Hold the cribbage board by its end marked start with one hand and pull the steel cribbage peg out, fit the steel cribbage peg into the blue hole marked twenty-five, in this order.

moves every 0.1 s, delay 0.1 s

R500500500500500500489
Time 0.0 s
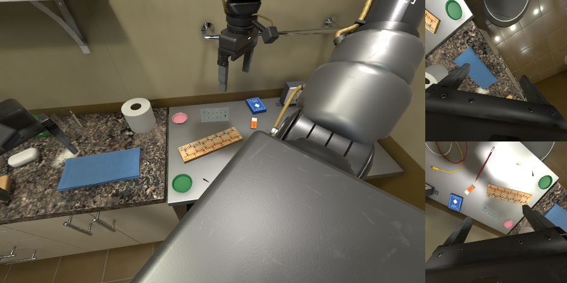C552 R514575365500600500441500420110e573493347 L417578291500600500441500420110e403492230

R498504500500499499500 L506503505500497497500
R495511500499498498479 L516508513499493493500
R491521501498497497500 L528515525499488488500
R488530503498496497487 L538522536499484484496
R487535503498496497500 L545526542499482482500
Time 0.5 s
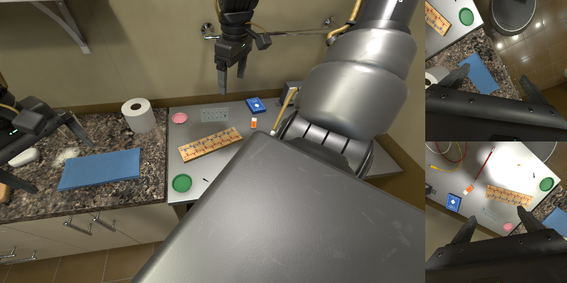C551 R512581365503600498443501418082e569493350 L425582298512599500451506413106e403496235

R487536502498496496490 L547528543498482482500
R488536501498495496500 L548528542498482482500
R488535500498495496489 L547529541499482482500
R489536500497496497500 L546531541499482482500
R490537501497496497490 L545532542500482482497
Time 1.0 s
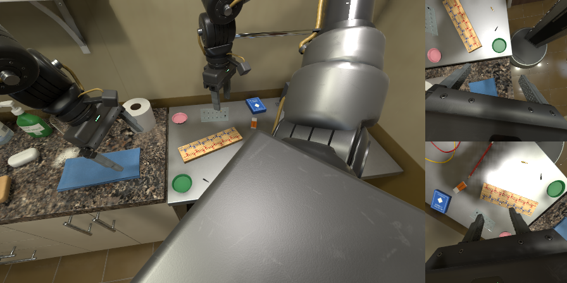C552 R506598366510599496449501414056e553498360 L446595317538592504480512403106e404519252

R492538502498495497500 L544534542500482483500
R494538501498495496489 L542536541499482482496
R495537500498495496500 L539541538499482482500
R496537500498496496490 L535544535499481482500
R497534500498496497500 L529544529500481482500
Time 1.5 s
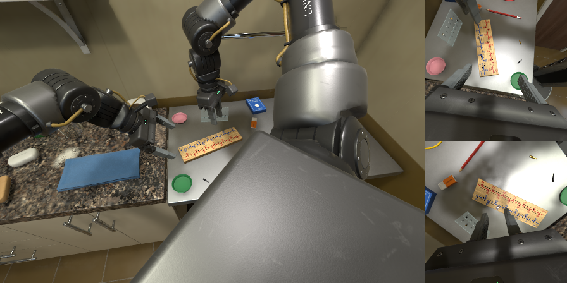C552 R502619366518598492457501410028e536507368 L469615339563575519518510402101e410547263

R498529499498496497500 L520540521500481483500
R499520499499496497500 L511532512500484485500
R500513499499497498500 L505522505500488489500
R500506499499498499500 L501512502500493493500
R501504499 L501506500
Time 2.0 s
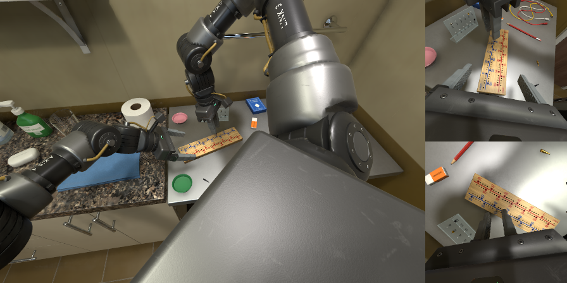C552 R501631366524597491463500407024e525515372 L477631347573558536544500410101e412574262

L500503501
hold
hold
hold
hold
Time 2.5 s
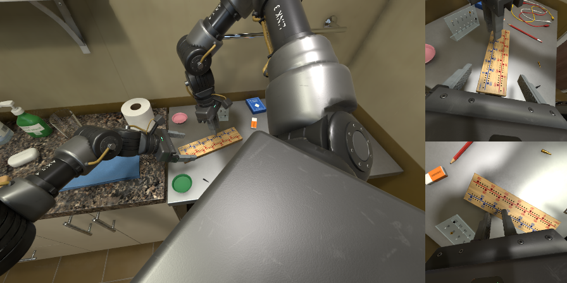C552 R501631366524597490463500407024e524516372 L477632347573557537545500411101e411576261

R500501500 L500500500500500500484
R500505500 L500505500
R499509500 L499512499
R499512500 L499517499
R499513500 L499518500
R500512500 L500514500
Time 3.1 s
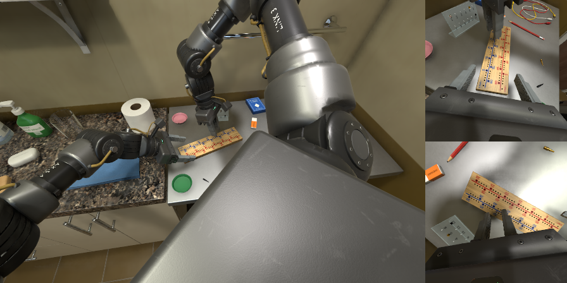C552 R501634366524597490463500407024e523518373 L477636347573557537545500411085e412578261

R500508500 L500509500
R501504500 L501504499
hold
hold
L500500500500499500460
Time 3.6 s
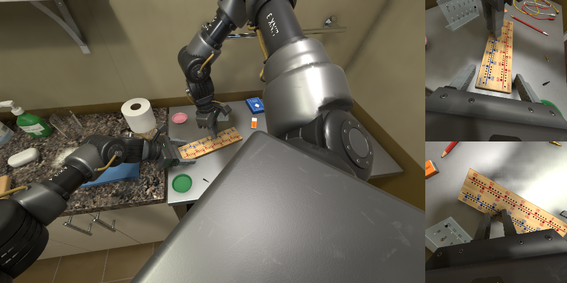C552 R501638366524597490463500407024e522521374 L477641347573557537545500411085e414581261

L500500500500499500460
L500500500500500500460
L500500500500500500460
L500500500500500500490
L500503499500500500490
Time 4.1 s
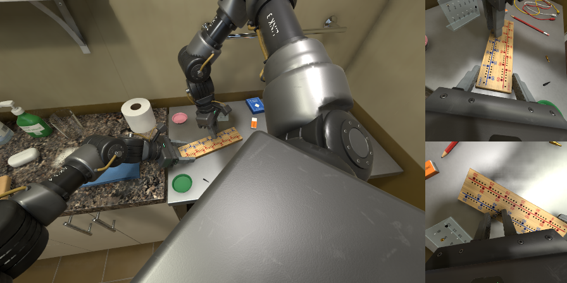C552 R501638366524597490463500407024e522521374 L477641347573557537546500411070e414581261

L500506499500500500490
hold
hold
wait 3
R499500501500500500490
R499501501500500500476
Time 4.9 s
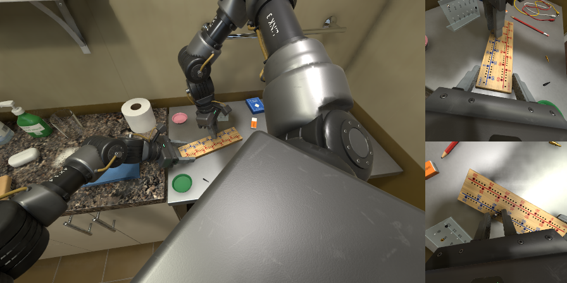C551 R501638366524597490463500407024e522521374 L477641348573556538546500411070e414581261

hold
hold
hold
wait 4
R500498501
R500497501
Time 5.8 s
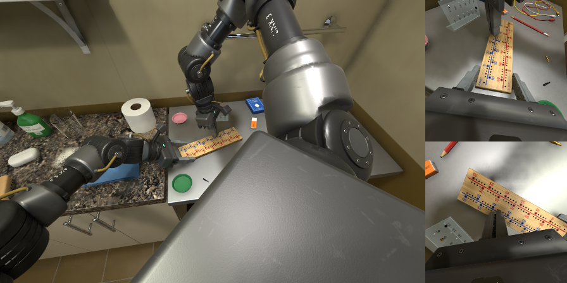C551 R501638367524597490463500407003e522521374 L477641348573556538546500411070e414581261

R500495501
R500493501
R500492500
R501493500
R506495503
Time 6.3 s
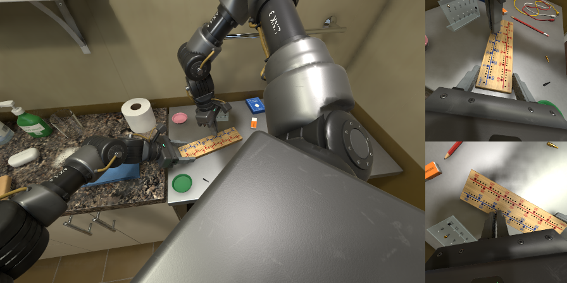C551 R501636367524597490463500407005e523519373 L477641348573556538546500411070e414581261

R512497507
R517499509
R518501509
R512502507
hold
